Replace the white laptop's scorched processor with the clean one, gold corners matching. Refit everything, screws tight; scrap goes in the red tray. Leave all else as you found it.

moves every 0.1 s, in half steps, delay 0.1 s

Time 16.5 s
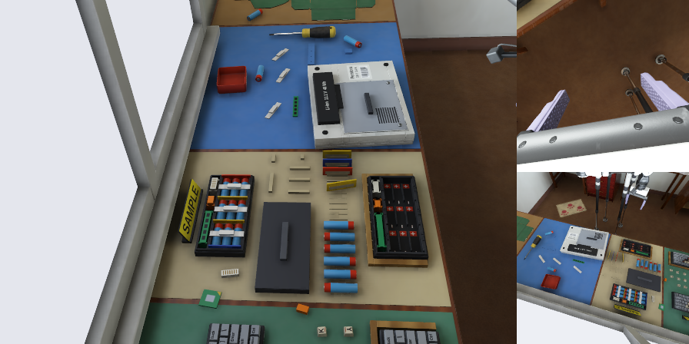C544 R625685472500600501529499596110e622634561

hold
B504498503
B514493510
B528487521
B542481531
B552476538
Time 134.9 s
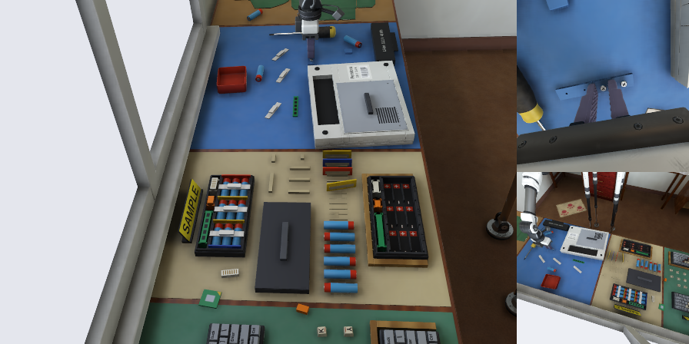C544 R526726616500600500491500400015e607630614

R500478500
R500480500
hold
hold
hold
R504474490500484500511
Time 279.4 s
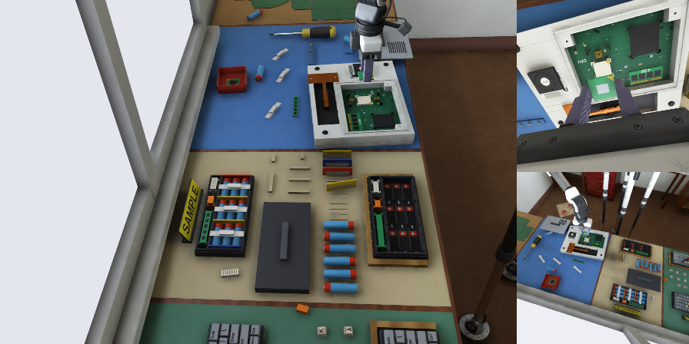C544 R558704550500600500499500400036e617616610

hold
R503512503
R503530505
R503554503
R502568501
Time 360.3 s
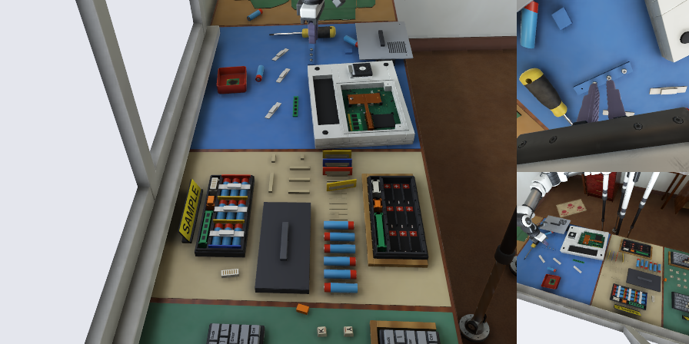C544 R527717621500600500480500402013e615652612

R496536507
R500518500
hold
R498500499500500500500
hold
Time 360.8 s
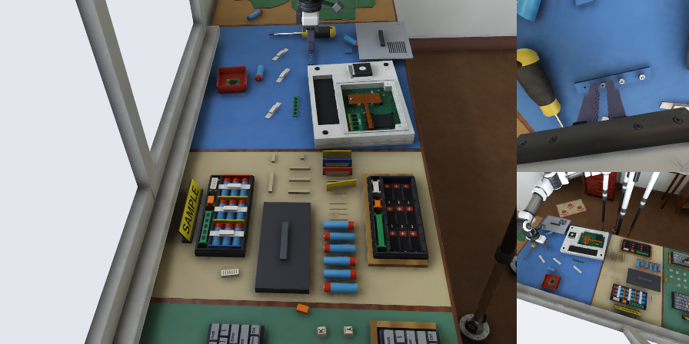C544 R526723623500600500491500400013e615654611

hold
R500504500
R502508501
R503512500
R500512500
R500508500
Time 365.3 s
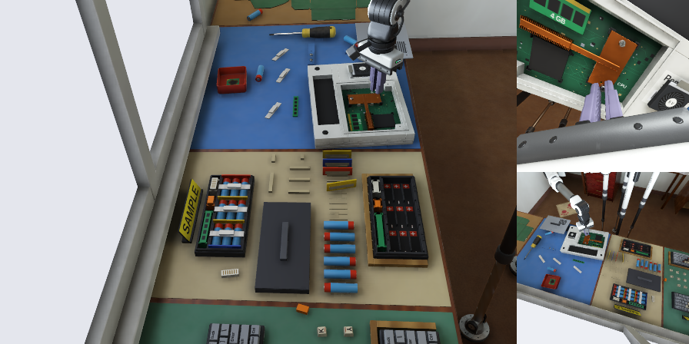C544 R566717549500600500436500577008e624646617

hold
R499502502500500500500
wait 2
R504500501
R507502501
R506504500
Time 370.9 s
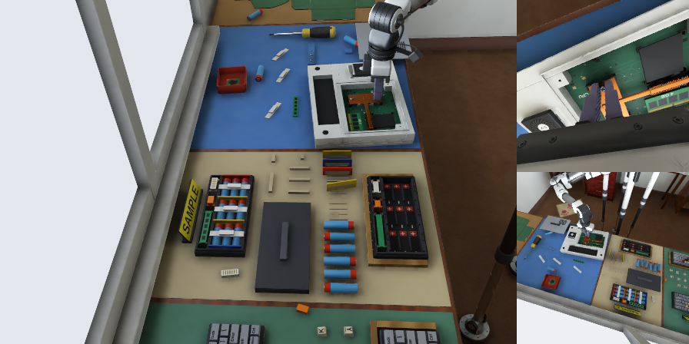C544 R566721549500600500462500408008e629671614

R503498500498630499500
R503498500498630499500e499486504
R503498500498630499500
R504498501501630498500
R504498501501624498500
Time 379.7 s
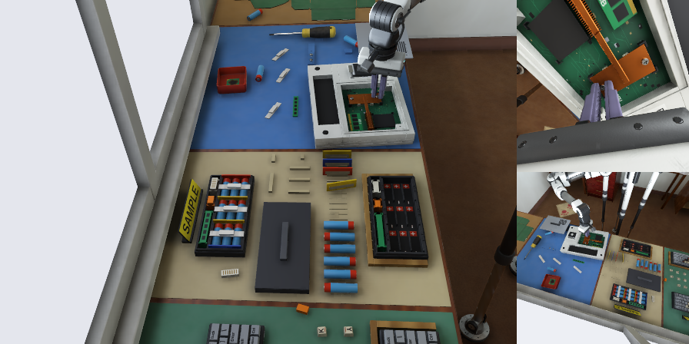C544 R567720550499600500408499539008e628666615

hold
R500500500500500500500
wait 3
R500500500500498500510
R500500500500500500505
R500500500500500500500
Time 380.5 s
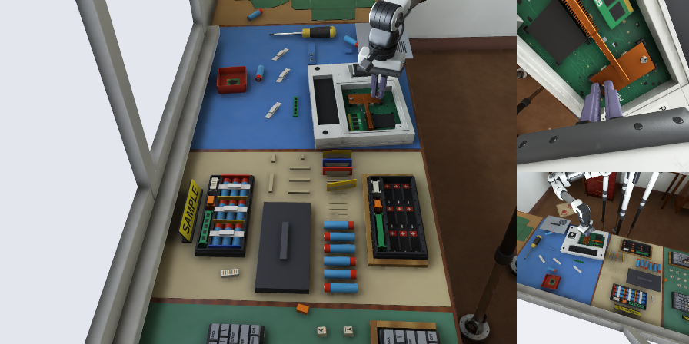C544 R567720550499600500408499540009e628666615

hold
R500500500501488498500
R502500501501444498500
R503502500501398498500
R501502498500374500500
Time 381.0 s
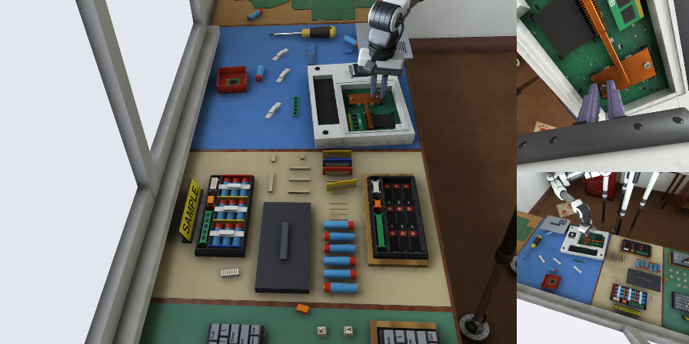C544 R567721550500600500400500507013e627662616

R498500499500370500500e495472503
R500498500500370500500
R500500500500368500500
R500500500500368500500
R500500500500368500500e496476502
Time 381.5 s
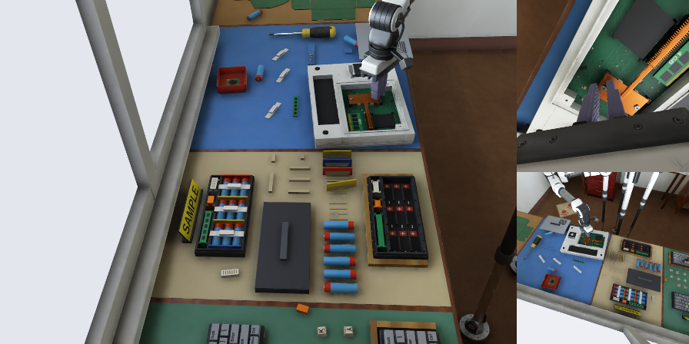C544 R567721550500600500450500413013e625655617

R500500500500368500500
R498500499500368500500
R498498499502370501500
R500500500502370501500e497482500
R502500501500368500500
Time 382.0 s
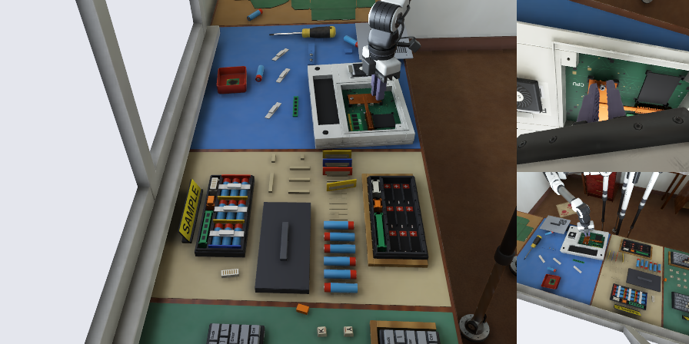C544 R567721549500600500557500418013e624649617

R502500501500368500500
R500500500500370500500
R500500500501370498500
R498500499501368498500
R500500500500368500500
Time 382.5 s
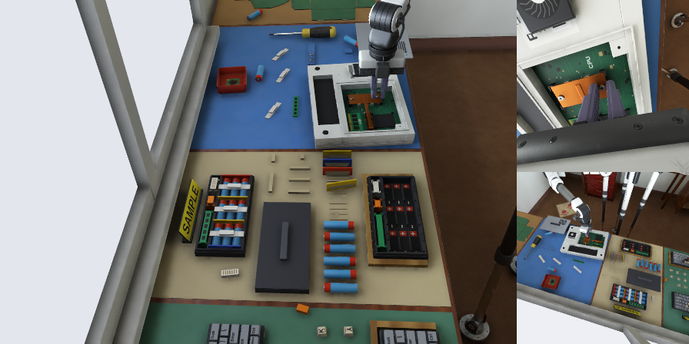C544 R567721550500600500599499515013e623643616

R500500500500368500500e500492500
R500500500500370500500
R498500499500370500500
R500500500500368500500
R500500500502368501500
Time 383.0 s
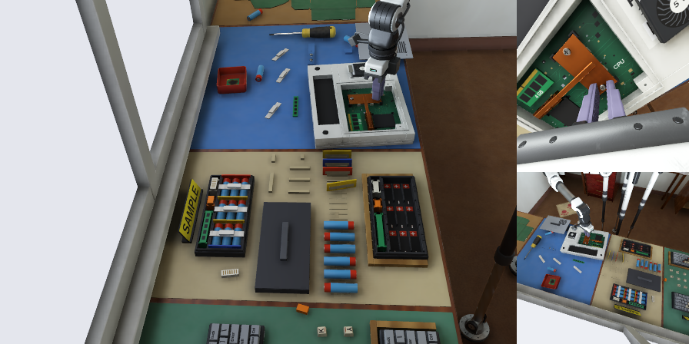C544 R567721550500600500529500596013e622640616

R500500500502368501500
R500500500502370501500e496490499
R500500500501380498500
R500500500501424498500
R500502500500468500500
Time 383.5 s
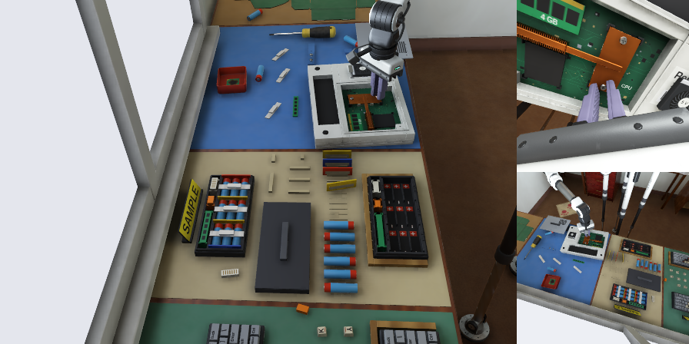C544 R567721549500600500435500576013e621637615

hold
hold
R500500500500502500487
hold
hold
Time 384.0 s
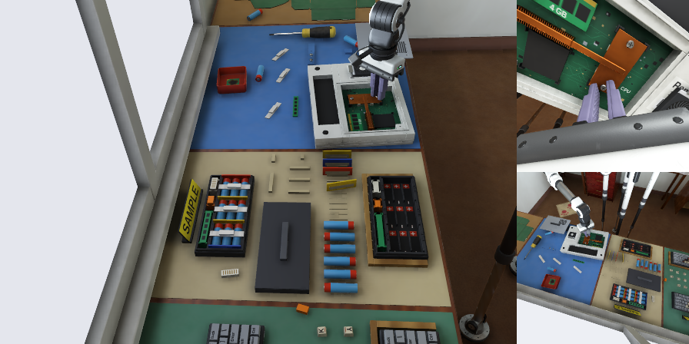C544 R567721550500600500434500575013e622637616

hold
hold
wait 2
R501500498500530500500
R501500498500578500500
R500500500498616499500
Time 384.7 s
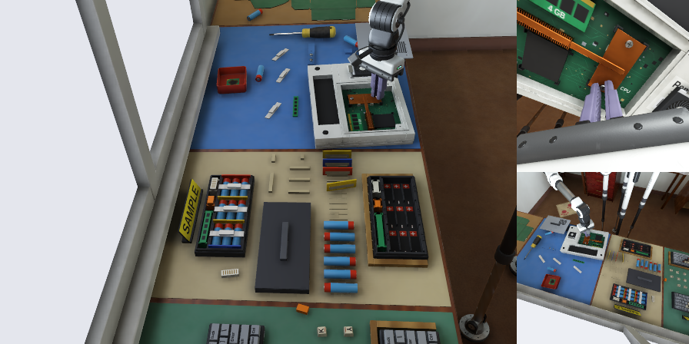C544 R567721550500600500444500583008e622637616

R500500500498630499500
R500500500497632500500
R500500500499632502500
R500500500500632500500e506524505
R500500500500632500500
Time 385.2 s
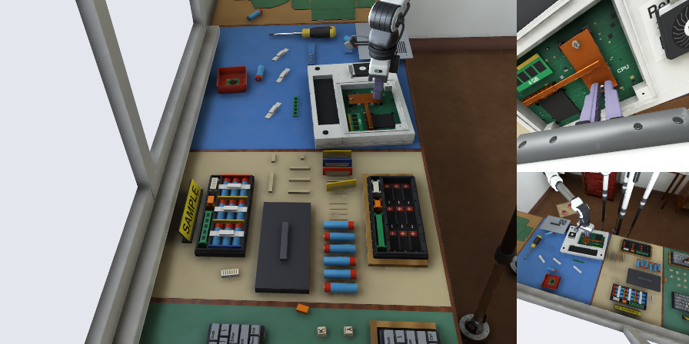C544 R567721550500600500549500587008e622641616

R500500500498630499500
R500500500499630502500
R500500500499630502500
R500500500500632500500
R500500500500632500500
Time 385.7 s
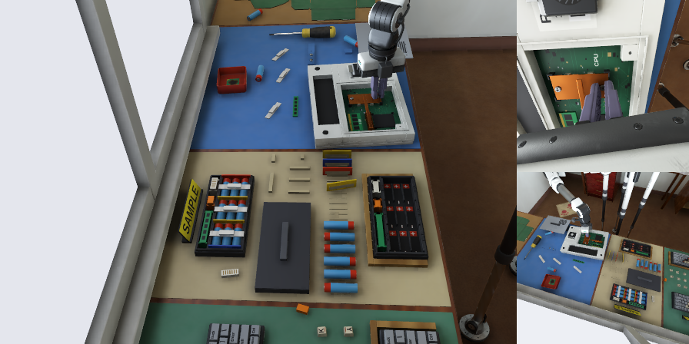C544 R567721550500600500600500494008e623646617

R502500501499632502500
R502500501499630502500e510532501
R502500501500630500500
R502500501498632499500
R503500500498632499500
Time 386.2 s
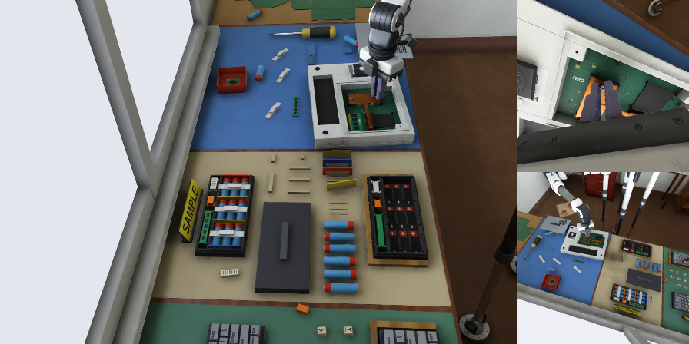C544 R567721550500600500538500408008e625653617

R503500500500632500500
R503500500500630500500
R502500501498630499500
R502500501498630499500
R502500501498632499500
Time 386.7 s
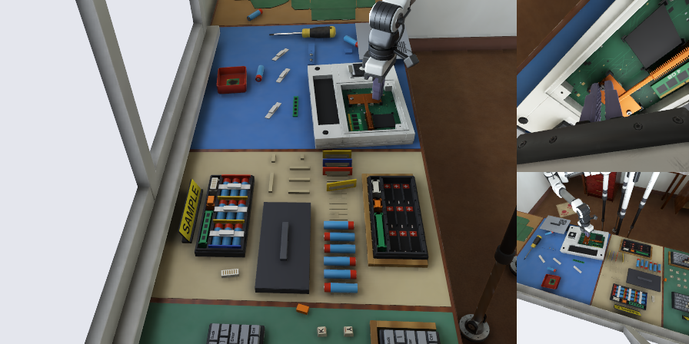C544 R567721550500600500433500426008e627660616

R503500500500632500500e508542494
R503500500500632500500
R503500500500630500500
R503500500498600499500
R503500500498552499500
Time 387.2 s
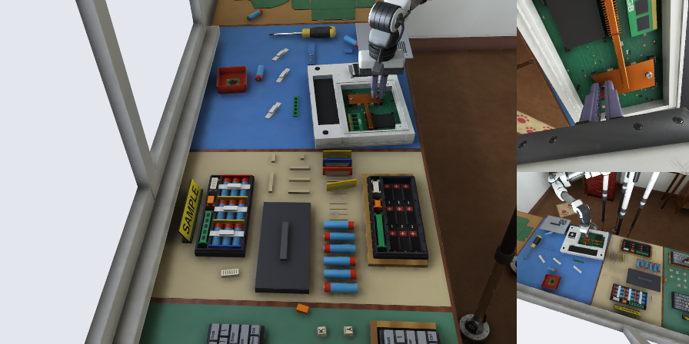C544 R566721549499600500404499527008e628669614

hold
hold
R500500500500500500500
hold
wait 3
R500500500500500500510
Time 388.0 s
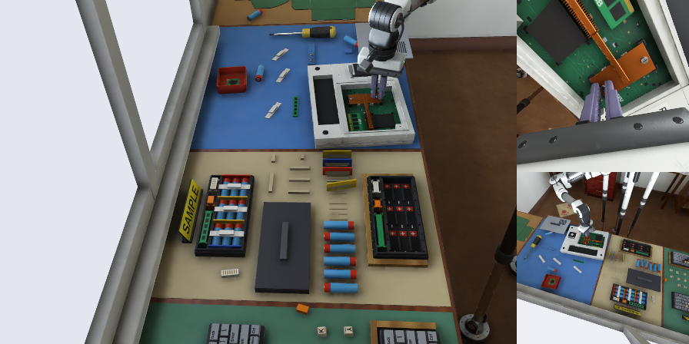C544 R566721549499600500408500540008e629670614

R500500500500500500505
hold
hold
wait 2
R500498500501476498500
R502498501501430498500
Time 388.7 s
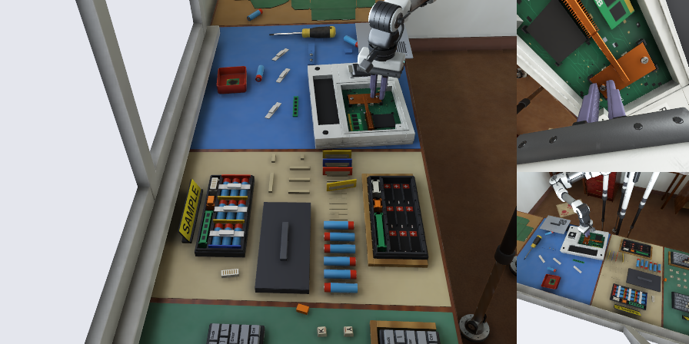C544 R566721549499600500408500539013e628669614

R502496501501388498500
R503498500500372500500
R501498498500370500500e495468506
R500500500500370500500
R500500500500368500500
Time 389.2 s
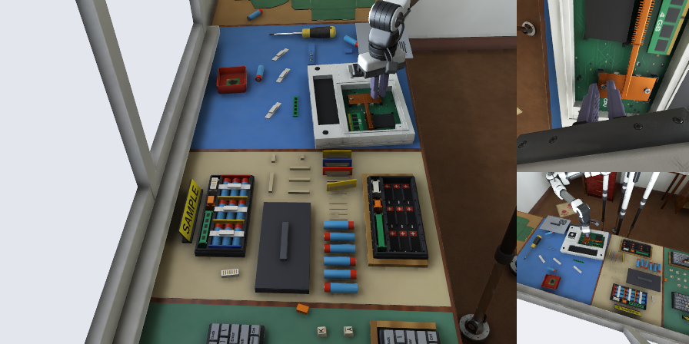C544 R567720549500600500415500447013e627660616

R500500500500368500500
R500500500500370500500e495472503
R500500500500370500500
R498500499500370500500
R500498500500370500500
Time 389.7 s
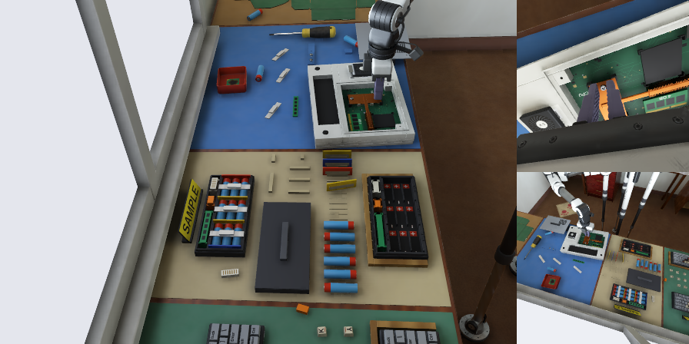C544 R567720550500600500511500401013e625652617

R500500500500370500500e496478499
R500500500500368500500
R498500499500368500500
R500500500502370501500e494482498
R500500500502370501500
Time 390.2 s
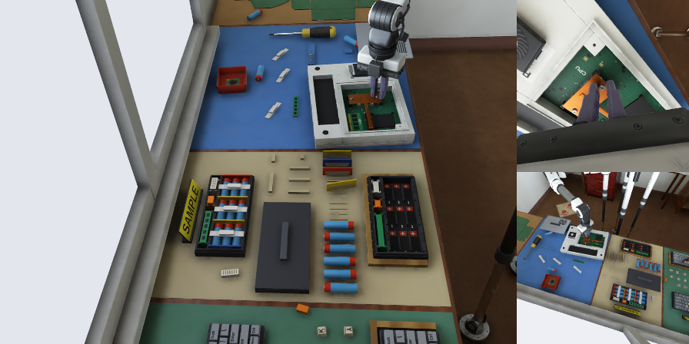C544 R567720549500600500594500466013e624646617

R500500500500370500500
R500500500500370500500
R500500500500370500500e497484497
R500500500501368498500
R500498500501368498500
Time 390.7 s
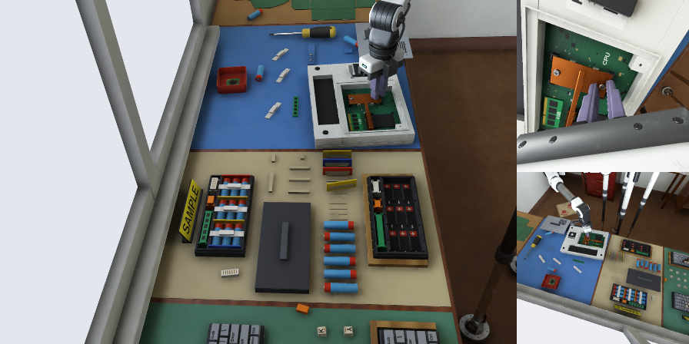C544 R567720550500600500572500570013e623641616

R500500500500370500500
R500500500500370500500e498488499
R500502500500370500500
R500502500502368501500
R500502500502392501500
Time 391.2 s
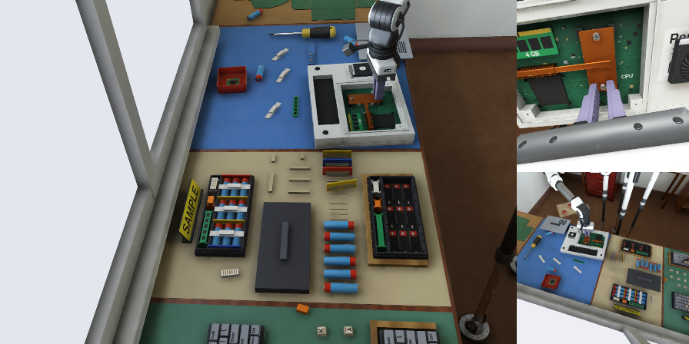C544 R567720550500600500469500595013e622637616

R500502500500438500500
hold
hold
hold
R500500500500500500487
hold
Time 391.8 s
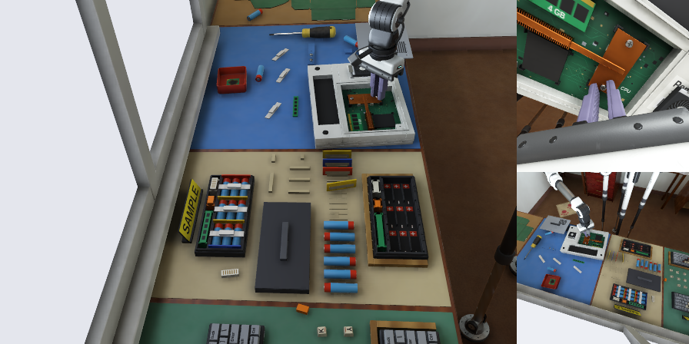C544 R567721550500600500435500576013e622636616

hold
hold
hold
hold
R501500498500524500500
R501500498500570500500
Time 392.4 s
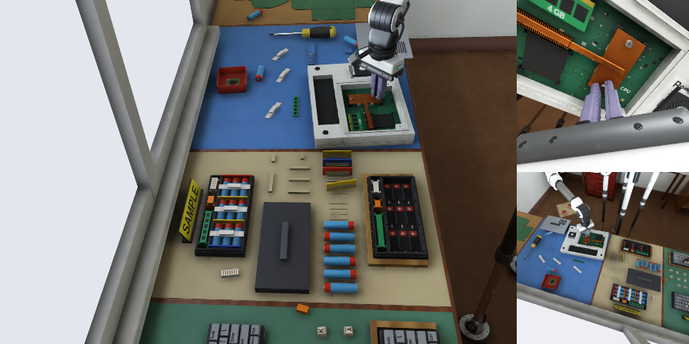C544 R567721550500600500439500579008e622636616

R500500500500610500500e503516503
R500500500500628500500
R500500500498630499500
R500500500497630500500
R500500500499630502500e506522505
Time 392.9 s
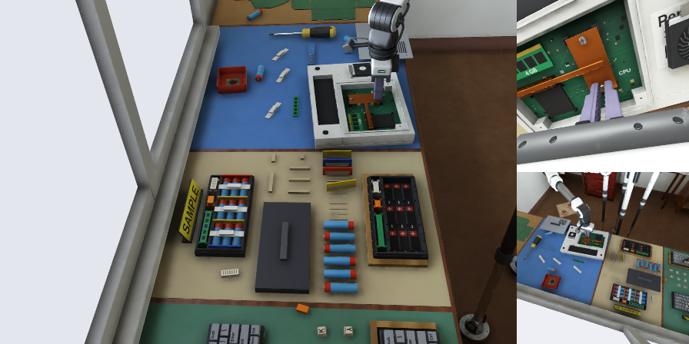C544 R567721550500600500536500593008e622640616

R500500500500630500500
R500500500500632500500
R500500500500632500500
R500500500499630502500
R500500500499630502500
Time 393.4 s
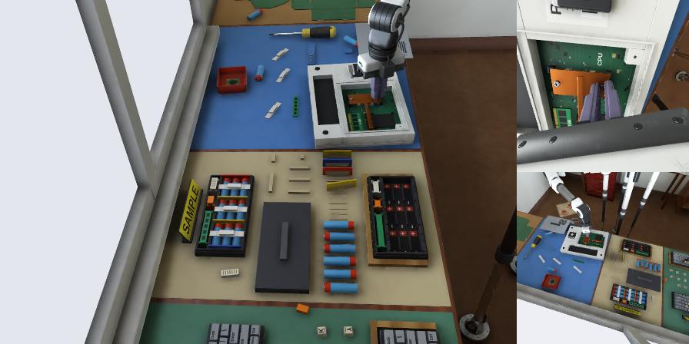C544 R567721550500600500600500509008e623645616

R502500501499630502500
R502500501498632499500e507530501
R502500501498632499500
R502500501500632500500
R502500501500630500500
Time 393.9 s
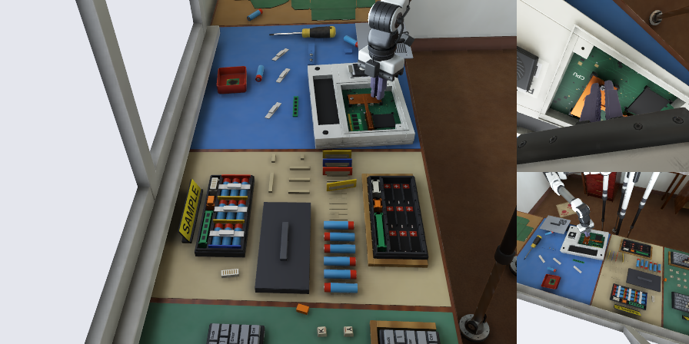C544 R567721550500600500551500414008e625651617

R503500500500630500500
R503500500500630500500e507534498
R503500500500630500500
R503500500498630499500
R503500500498632499500
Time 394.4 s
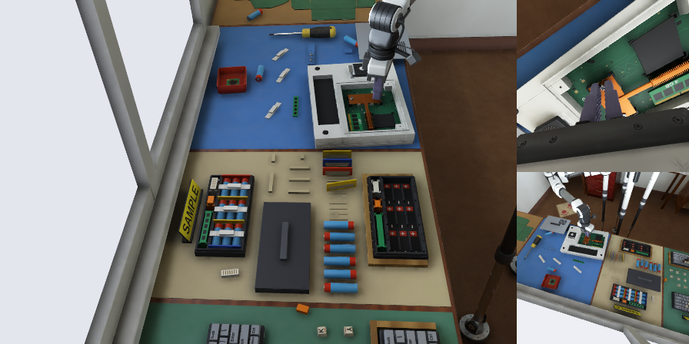C544 R567721550500600500445500416008e626659616

R503500500498632499500
R503500500498630499500
R503500500498630499500e509542492
R503500500498632499500
R503500500500608500500
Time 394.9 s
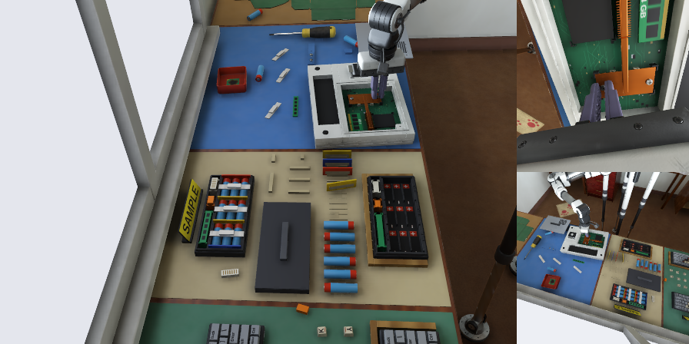C544 R566721549500600500401500513008e628668615

R503500500500562500500
hold
hold
hold
R500500500500500500500
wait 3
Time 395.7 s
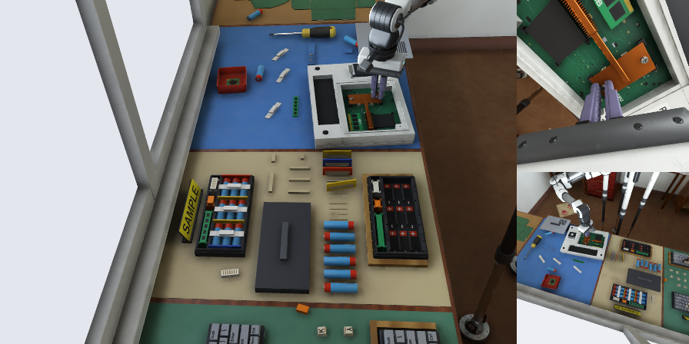C544 R566721549499600500408499540008e629670614

R500500500500500500510
R500500500500500500505
hold
hold
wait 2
R500500500501484498500
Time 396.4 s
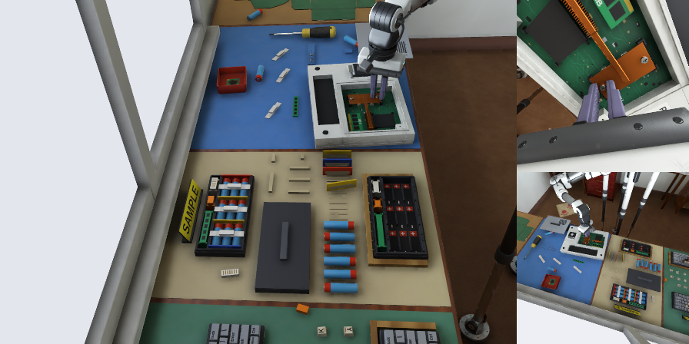C544 R566721549499600500408499540013e629670614

R502498501501438498500
R503496500501394498500
R502496501500374500500
R500498500500370500500e495468506
R500500500500370500500
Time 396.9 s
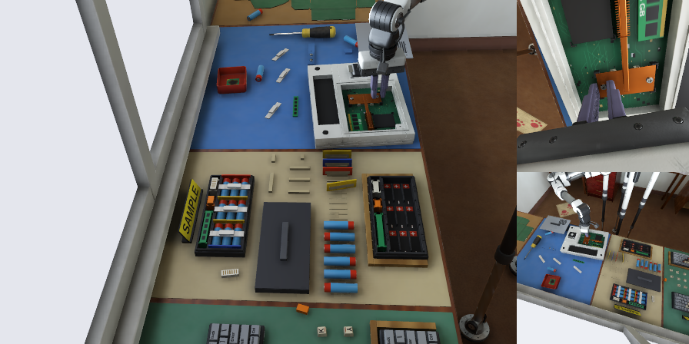C544 R567720550500600500404500472013e627662616

R501500498500368500500
R500500500500368500500
R500500500500370500500e493470502
R500500500500370500500
R500500500502370501500
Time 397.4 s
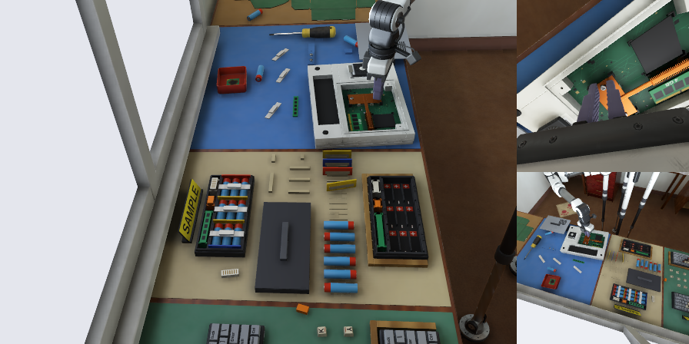C544 R567720550500600500484500401013e626655617

R500500500502368501500e494474500
R498500499500368500500
R500500500501370498500
R499500502501370498500
R500500500500370500500e496480499
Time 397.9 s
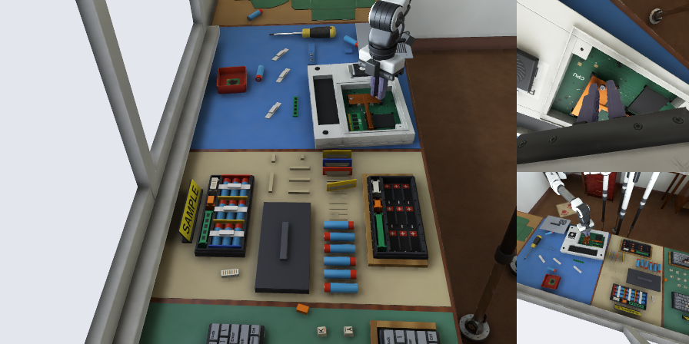C544 R567720550500600500582500442013e624647617

R500500500500370500500
R500500500500370500500
R500498500500368500500
R500500500500368500500e496484499
R500500500502368501500
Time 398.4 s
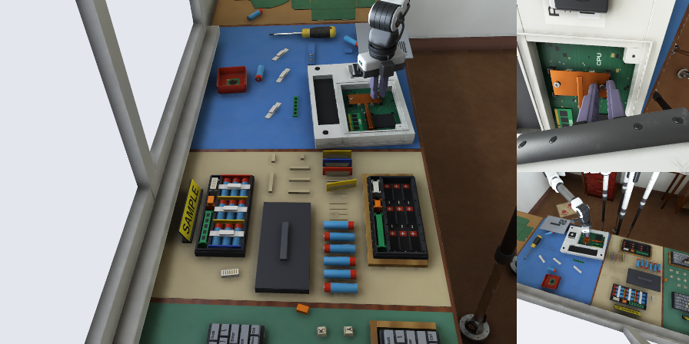C544 R567720550500600500587500548013e623642616

R498500499500370500500
R500500500500370500500e496486499
R500500500501370498500
R500500500502368501500e497488497
R498504499502368501500
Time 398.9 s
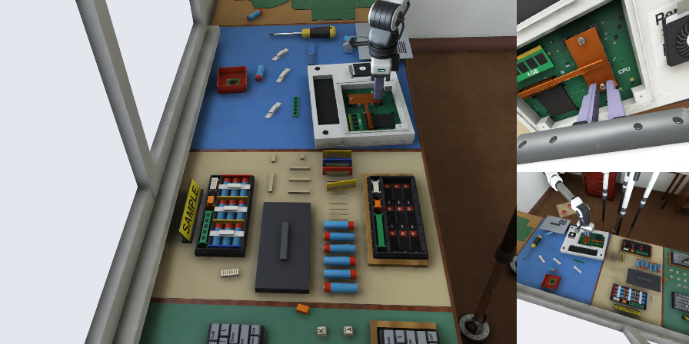C544 R567720550500600500495500600013e622638616

R500502500500384500500
R500498500500430500500
R500502500500474500500
hold
hold
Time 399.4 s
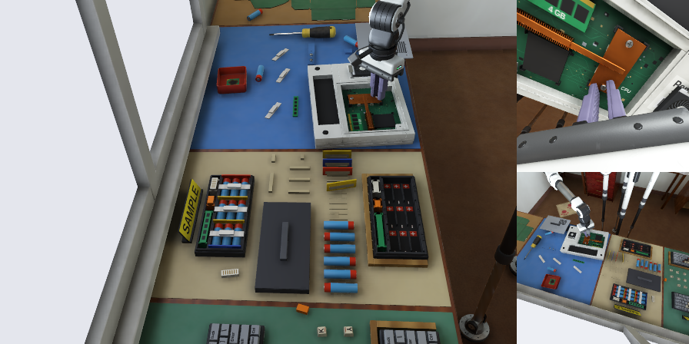C544 R567721550500600500435500576013e622637616

R502500501500500500487
hold
hold
hold
R501500498500502500500
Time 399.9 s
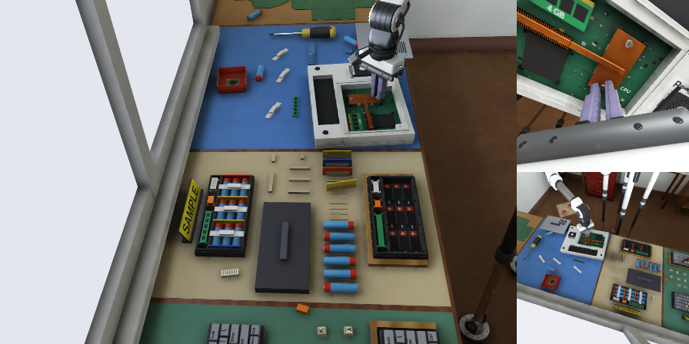C544 R567721550500600500435500576008e622637616

R501500498500536500500
R500500500500584500500
R500500500500618500500e503518503
R500500500498628499500
R500500500498630499500
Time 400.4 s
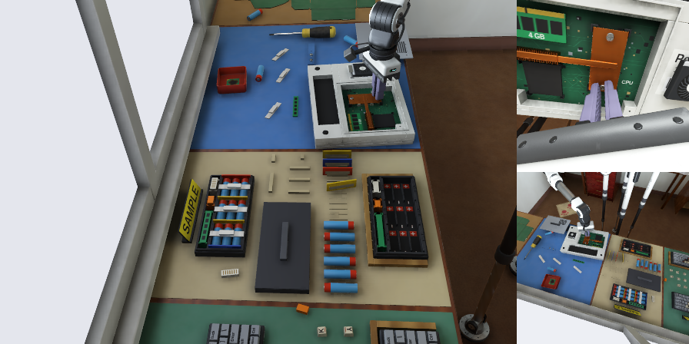C544 R567721550500600500487500599008e622639616

R500500500498632499500
R500500500500632500500
R500500500499630502500
R500500500499630502500
R502500501500630500500
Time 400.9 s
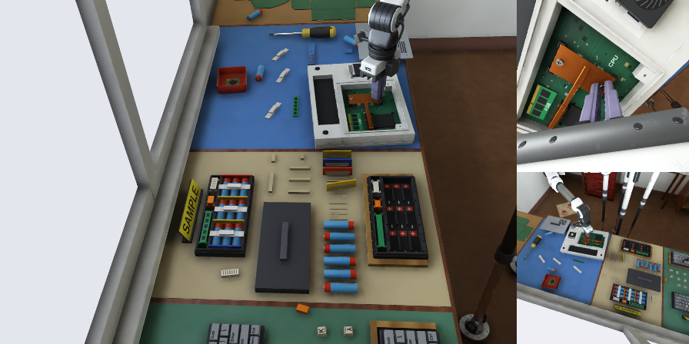C544 R567721550500600500584500555008e623643616

R502500501500630500500
R502500501500630500500e507534501
R502500501500632500500
R502500501500632500500
R502500501500632500500
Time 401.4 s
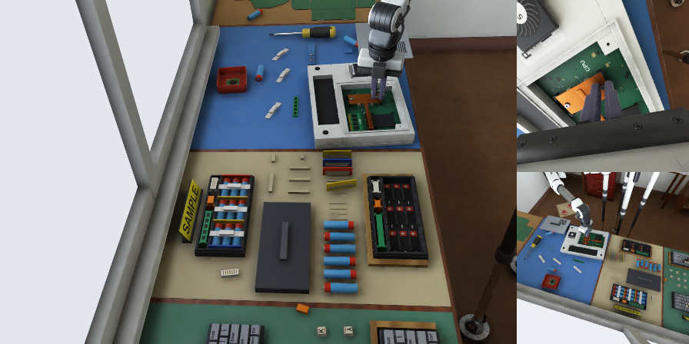C544 R567721549500600500586500449008e624650617

R502500501498630499500
R503500503497630500500
R503500503500630500500
R503500503500632500500e507532498
R504500501500632497500
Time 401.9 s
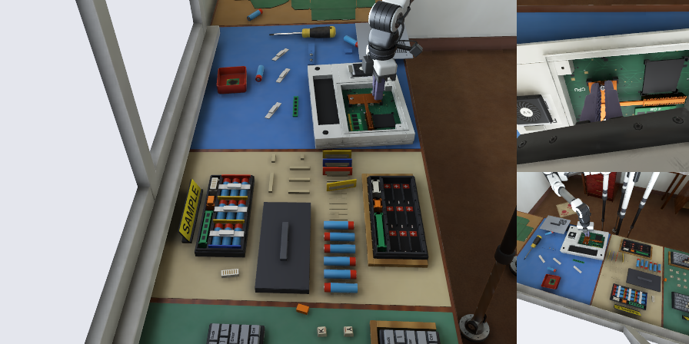C544 R566721550500600500492500400008e626656616

R504500501498630499500
R504500501498630499500
R504500501498630499500e508540494
R504500501500630497500
R504500501500630497500
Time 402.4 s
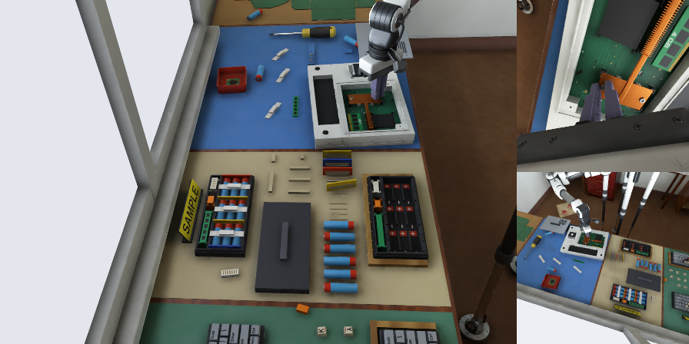C544 R566721550499600500407499464008e628665615

R504500501500630497500
R504500501500596497500
R504500501501548498500
hold
hold
